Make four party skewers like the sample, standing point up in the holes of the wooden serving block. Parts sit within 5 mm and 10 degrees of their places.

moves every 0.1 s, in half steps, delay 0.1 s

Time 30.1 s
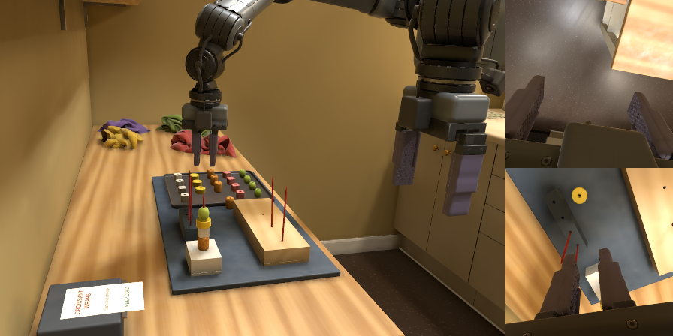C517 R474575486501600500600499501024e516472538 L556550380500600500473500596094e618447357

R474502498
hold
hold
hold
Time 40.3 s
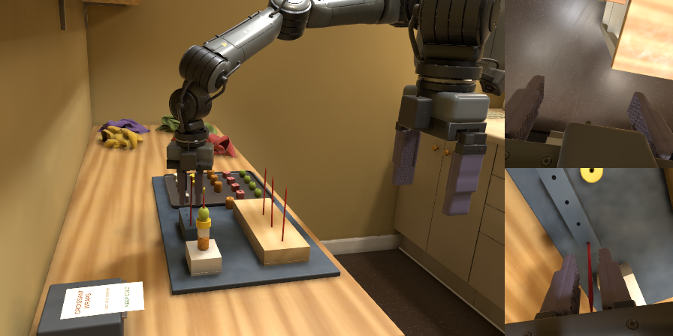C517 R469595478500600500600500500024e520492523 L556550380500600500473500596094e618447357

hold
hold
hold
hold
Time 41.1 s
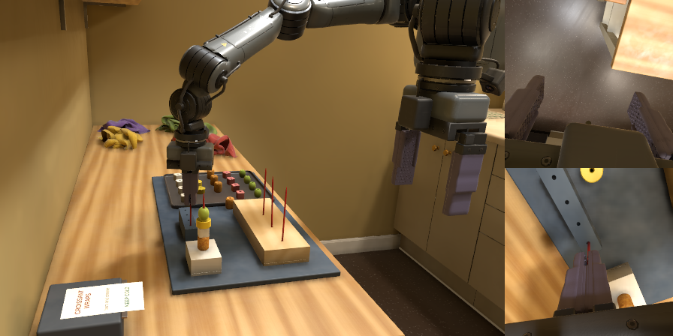C517 R470595478500600500600500500003e520492523 L556550380500600500473500596094e618447357

R500460500
R500448500
R504448502
R521458517504500499500
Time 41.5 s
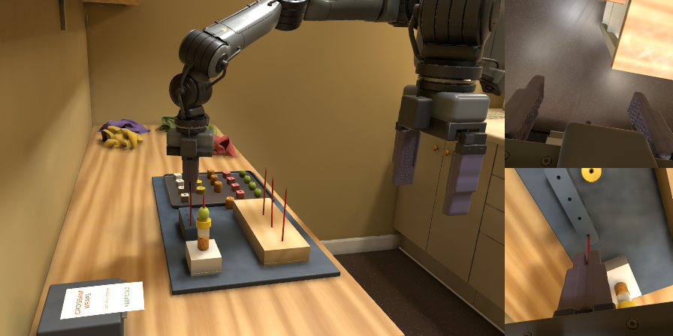C517 R470586478500600500600500500003e518487526 L556550380500600500473500596094e618447357

R544474535509500499500e489460547
R560492555510498500500e487462565
R569502571512500499500
R575506577513500498500
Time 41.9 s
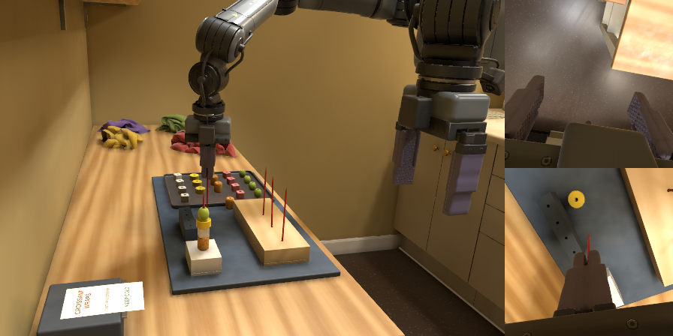C517 R480581487499600506600501501003e515478536 L556550380500600500473500596094e618447357

R577508576513500498500
R580510569514500500500
R579510557513500498500e500494534
R568510538510500498500e500494517
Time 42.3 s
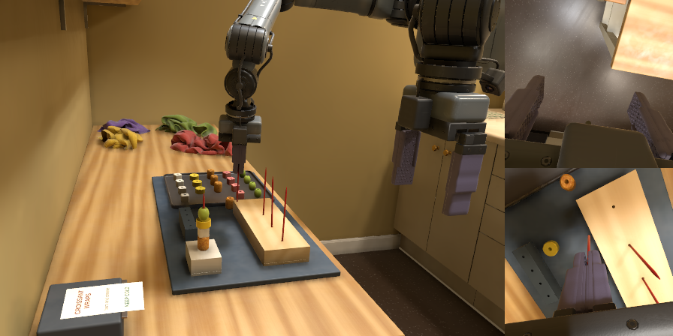C517 R497583503499599516600501501003e514476551 L556550380500600500473500596094e618447357

R550508523507498500500
R527506511
R509504503502500499500
R500500500
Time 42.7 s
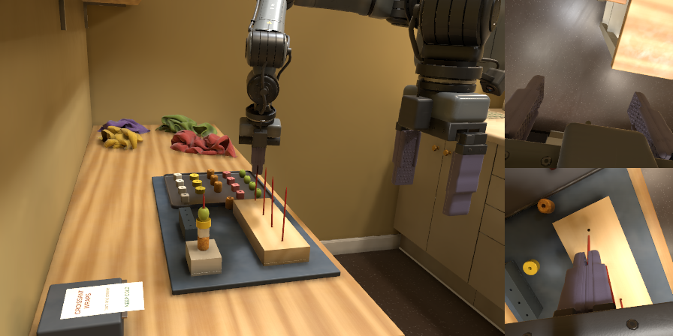C517 R506585508499598521600500501003e514476553 L556550380500600500473500596094e618447357

hold
R498500501
R499506508
R500512514
R501512509500502500500
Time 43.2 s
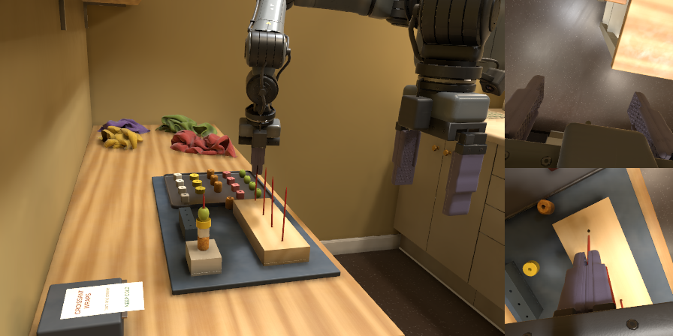C517 R506585508500598521600500501003e514476554 L556550380500600500473500596094e618447357

R500510503
R500508500
R502506499
R499504496
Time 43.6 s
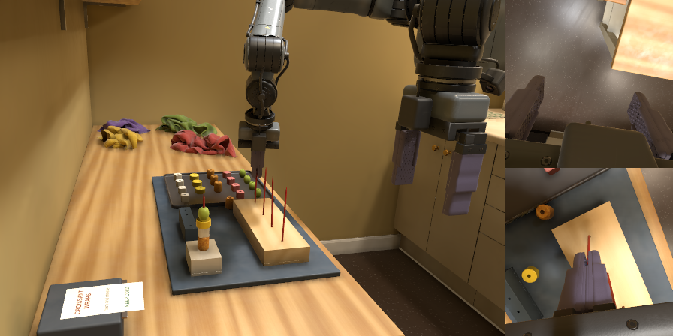C517 R506587510500598521600500500003e514478555 L556550380500600500473500596094e618447357

hold
R500500503493500500500
R500500510484500501500
R500500514481500501500
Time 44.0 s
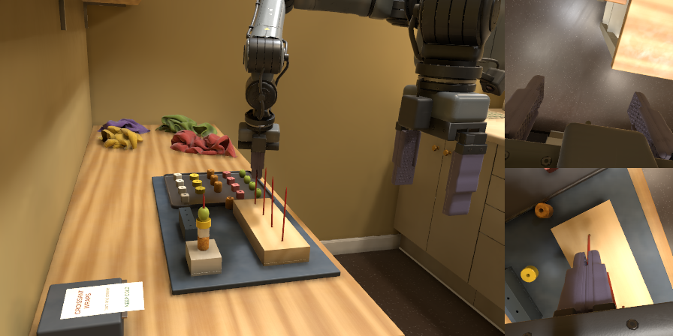C517 R506588510500598519600500500003e514478556 L556550380500600500473500596094e618447357

R500500514481500501500
R500502514483500500500
R499504513484500499500
R500502507490500500500
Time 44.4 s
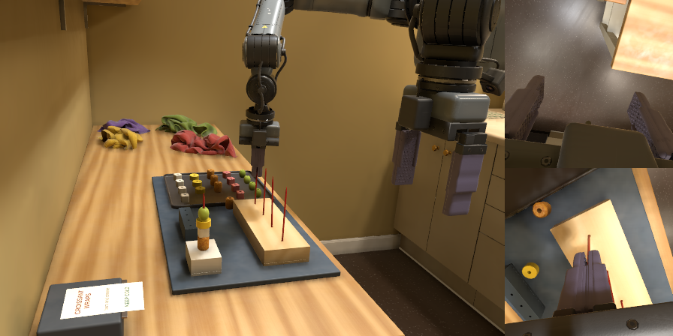C517 R506588513500600505600500500003e516478570 L556550380500600500473500596094e618447357

hold
R500500500
hold
hold
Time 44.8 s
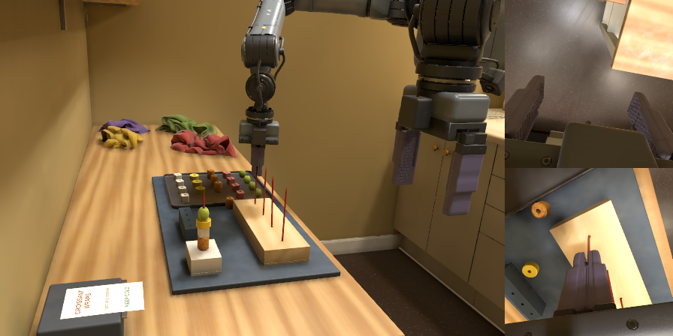C517 R506588514500600500600500500003e517479574 L556550380500600500473500596094e618447357

hold
R500514500
R500526500499498498500
R503528500
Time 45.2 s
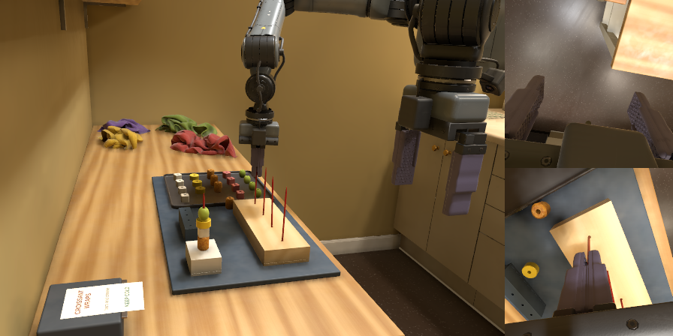C517 R506590514500600500600500500003e517479574 L556550380500600500473500596094e618447357

R503524500
R500516500
R500504500500500500521
R500500500
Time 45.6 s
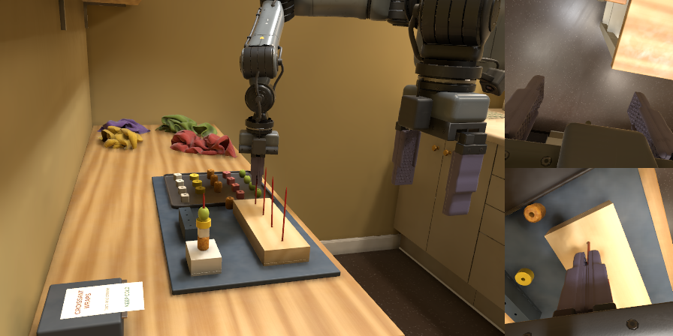C517 R506595514500600500600500501003e516483573 L556550380500600500473500596094e618447357

hold
hold
hold
hold
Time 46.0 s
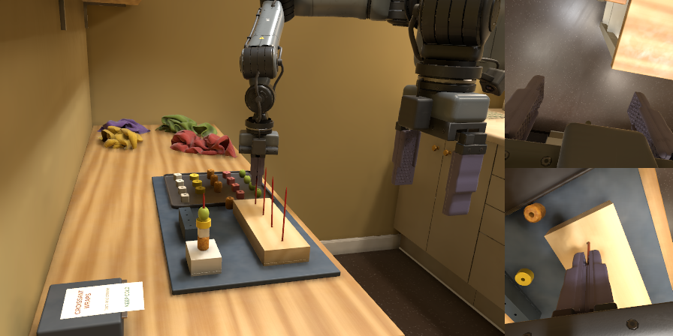C517 R506595514500600500600500501011e516483573 L556550380500600500473500596094e618447357

hold
hold
hold
hold
R499486523e505482518 Le501500502
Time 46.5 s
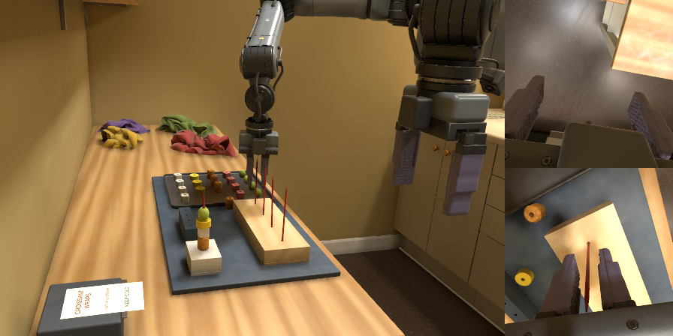C517 R506595514500600500600500501024e516483573 L556550380500600500473500596094e618447357

R495474545500498500500e513474542
R490476548502490503500e515490546
R486486536505478507510e511500534
R483494531507470507500e506500515
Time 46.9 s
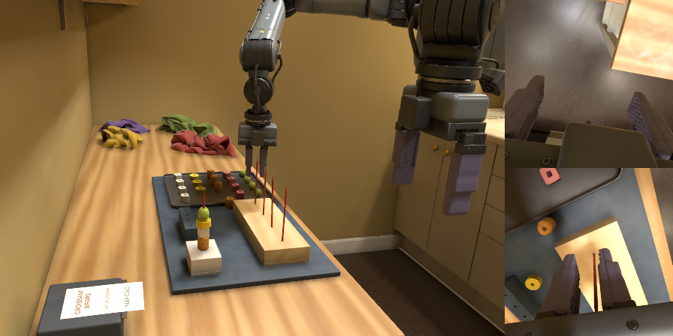C517 R505591521499600500600501504024e519480580 L556550380500600500473500596094e618447358

R479496529508466509500e504494509
R478498528507464510500e507506517 Le502506499
R478500528507464510500e509510523
R475502527507464510500
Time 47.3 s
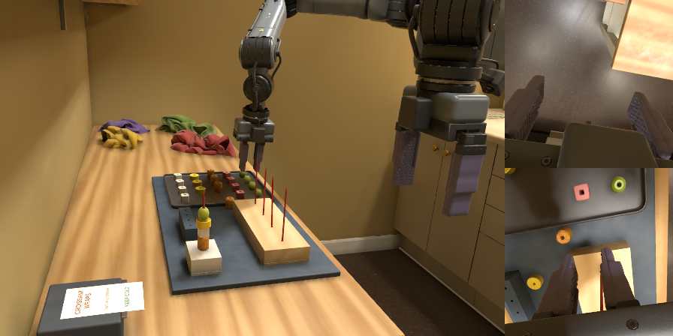C517 R501590528492600504595507530034e520480584 L556550380500600500473500596094e618448357

R477504526508464511500
R477504526508464511500
R476502524507464510500e511512526
R478504525508464509500
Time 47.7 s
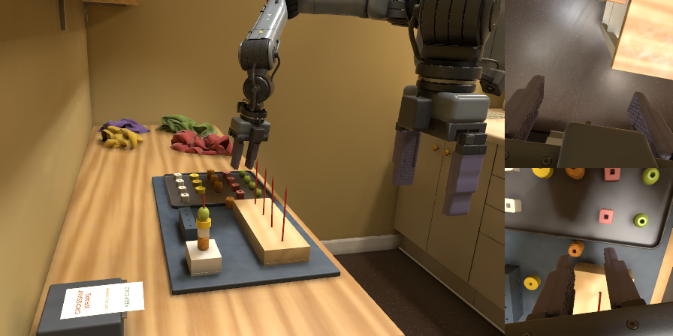C517 R495590534482598506583512555034e522480588 L556550380500600500473500596094e618447357

R481508525508464509500
R476508522507464510500
R477510523507464510500e517518535
R479510522508464511500
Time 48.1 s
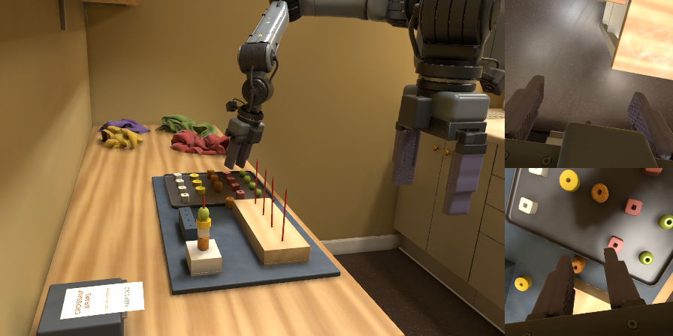C517 R490592539474596506563512577034e524482593 L556550380500600500473500596094e618447357

R480512524508464511500
R479512519507464510500e521516534
R480514521507464510500e524518534
R480516521507464510500e521510527
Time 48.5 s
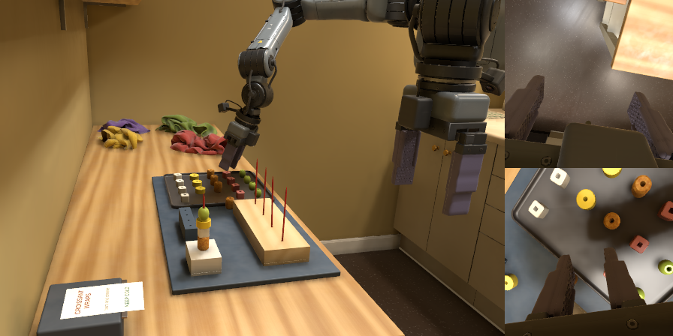C517 R485594544465594503538512592034e528485600 L556550380500600500473500596094e618447357

R479516519507464510500e523514530
R481516518507464510500e528522534
R484520519507462510500
R484520519507462510500e524516524
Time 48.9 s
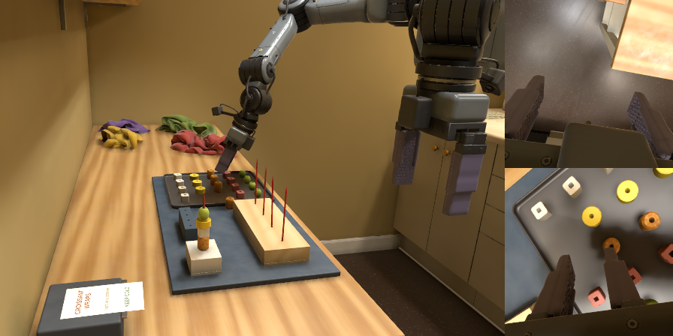C517 R481598548458591497511508599034e534489607 L556550380500600500473500596094e618447357

R483520517507464510500e523518523
R484522516507464510500e516510516
R484518516507468510500e514508512
R490510510505480507500e511510509
